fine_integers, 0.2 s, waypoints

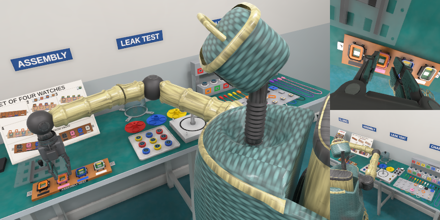R 723 212 836, 1 -1 -100, -48 -88 0, 39. Base. Camera -86 484 1459, 56 -67 -49, -80 -59 -11
72263,21167,83606,30393,-7762,192,3934,0,0,0

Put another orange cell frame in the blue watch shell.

71895,17462,84264,30587,-6949,191,3934,-1,0,1
